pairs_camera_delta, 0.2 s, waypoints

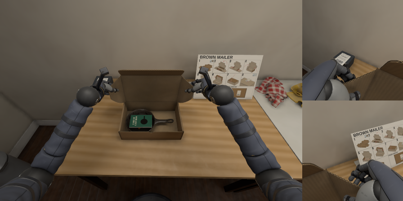R 196 -63 658, -54 15 83, 63 -59 51, 31, tips 15 24 124, 22 71 125, 4 68 125, -12 67 121, -28 69 110. L -187 -61 663, 49 11 86, 70 54 -47, 11, tips 15 -32 124, 22 -59 126, 5 -57 125, -13 -59 122, -27 -58 109. Base. Head 0 48. Camera 1469, 0 -67 -74

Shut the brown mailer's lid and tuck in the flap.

R: position x=+20 y=-13 z=-29 rotation rx=+0.0 ry=-4.3 rz=-4.8 grip=+9 thumb thumb_x=+0 thumb_y=-4 thumb_z=+0 index index_x=-1 index_y=+4 index_z=+0 middle middle_x=+0 middle_y=+6 middle_z=+0 ring ring_x=-1 ring_y=+8 ring_z=+0 little little_x=+0 little_y=+7 little_z=-1 | L: position x=-10 y=-7 z=-7 rotation rx=+0.0 ry=+4.3 rz=+4.8 grip=+27 thumb thumb_x=+0 thumb_y=+13 thumb_z=+0 index index_x=-1 index_y=-16 index_z=-1 middle middle_x=-1 middle_y=-15 middle_z=+0 ring ring_x=+1 ring_y=-12 ring_z=+0 little little_x=+0 little_y=-18 little_z=+1 | base forward=+1 left=+0 turn_left=+0.0
